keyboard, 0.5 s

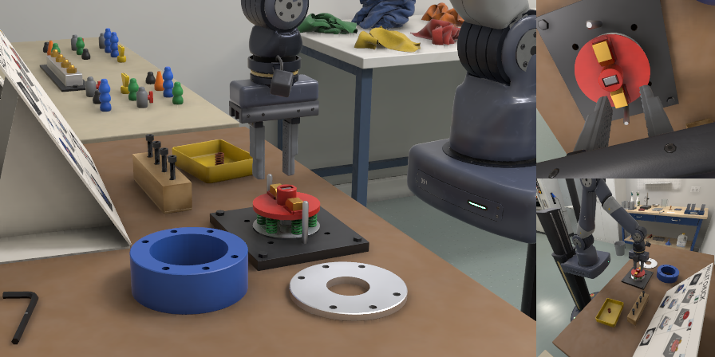R 9 373 1129, 0 100 0, -92 0 -39, 33. Base. Camera 1329, 0 33 95, 100 0 0

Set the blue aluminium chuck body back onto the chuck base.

> a50 r5 s86 z17
